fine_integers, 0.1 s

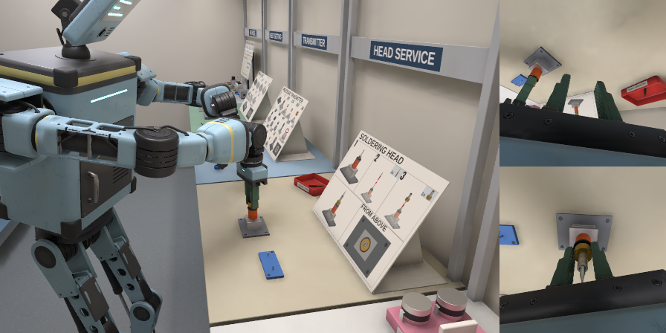R 488 73 86, 0 -2 -100, -63 77 -1, 26. L 417 259 147, 38 -26 -89, 44 89 -7, 38. Base. Camera 741 -915 592, -24 90 -36, 97 24 -3
48801,7265,8641,10555,-29555,242,2560,41675,25915,14708,5925,26192,-2410,3837,0,0,0

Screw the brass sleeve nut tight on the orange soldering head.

48787,7270,8638,10527,-29563,238,1156,41675,25921,14714,5924,26191,-2410,3837,-14,-19,2
